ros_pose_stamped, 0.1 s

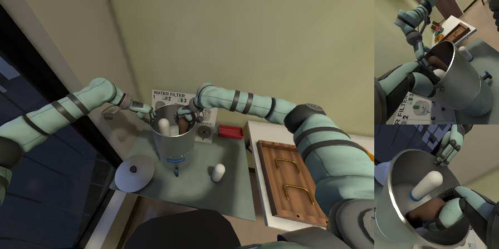R 508 -64 300, -1 -1 -100, 58 82 -1, 47, tips 14 10 104, 18 69 105, 3 68 105. L 511 86 328, 0 -14 -99, -1 99 -14, 0, tips 13 -35 104, 18 -44 105, 3 -44 105. Base. Camera 104 -13 727, 67 -11 -73, -16 -99 1
right_pose: {position: {x: 0.5077, y: -0.0643, z: 0.2995}, orientation: {x: -0.304, y: -0.953, z: 0.005, w: 0.001}}
right_gripper: {position: 0.0466}
right_thumb: {thumb_x: 0.0136, thumb_y: 0.0096, thumb_z: 0.1044}
right_index: {index_x: 0.0180, index_y: 0.0694, index_z: 0.1052}
right_middle: {middle_x: 0.0028, middle_y: 0.0683, middle_z: 0.1054}
left_pose: {position: {x: 0.5110, y: 0.0859, z: 0.3281}, orientation: {x: -0.004, y: 0.998, z: -0.069, w: 0.000}}
left_gripper: {position: 0.0000}
left_thumb: {thumb_x: 0.0127, thumb_y: -0.0349, thumb_z: 0.1038}
left_index: {index_x: 0.0176, index_y: -0.0438, index_z: 0.1046}
left_middle: {middle_x: 0.0032, middle_y: -0.0435, middle_z: 0.1053}
base: {forward: 0.0000, left: 0.0000, turn_left: 0.000}

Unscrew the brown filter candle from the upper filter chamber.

right_pose: {position: {x: 0.5079, y: -0.0637, z: 0.2998}, orientation: {x: -0.078, y: -0.997, z: 0.001, w: 0.001}}
right_gripper: {position: 0.0323}
right_thumb: {thumb_x: 0.0126, thumb_y: 0.0136, thumb_z: 0.1044}
right_index: {index_x: 0.0170, index_y: 0.0664, index_z: 0.1052}
right_middle: {middle_x: 0.0038, middle_y: 0.0663, middle_z: 0.1054}
left_pose: {position: {x: 0.5111, y: 0.0861, z: 0.3286}, orientation: {x: -0.004, y: 0.998, z: -0.069, w: 0.000}}
left_thumb: {thumb_x: 0.0177, thumb_y: -0.0731, thumb_z: 0.0777}
left_index: {index_x: 0.0157, index_y: -0.0172, index_z: 0.0868}
left_middle: {middle_x: 0.0051, middle_y: -0.0247, middle_z: 0.0924}
base: {forward: 0.0001, left: 0.0001, turn_left: 0.000}
